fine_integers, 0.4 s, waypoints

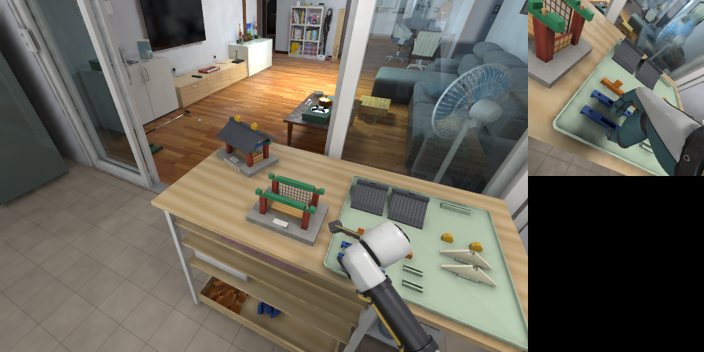R 404 -407 43, 0 0 -100, 72 -70 0, 29, tips 15 25 124, 24 69 125, 7 69 125, -10 40 66, -21 39 60. Base. Camera 91 -29 630, 77 -22 -60, -27 -96 1
40444,-40692,4255,28929,12205,42,2894,1521,2483,12427,2400,6869,12521,664,6885,12536,-1031,4034,6633,-2113,3918,5968,0,0,0

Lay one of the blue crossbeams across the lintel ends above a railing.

40567,-40636,3929,28934,12206,45,2915,1544,2556,12450,2395,6783,12518,663,6789,12534,-1034,4032,6640,-2158,3928,5915,-1,12,2
